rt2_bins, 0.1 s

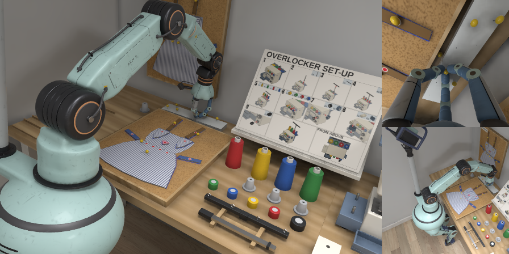R 612 -16 22, 3 11 -99, 100 -3 3, 6, tips 0 -10 146, 10 7 146, -10 6 147. Base. Camera -525 -574 668, 78 40 -49, 50 -86 9

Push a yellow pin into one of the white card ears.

0 128 128 127 128 128 128 255 128 128 128 128 128 128 128 128 128 128 128 128
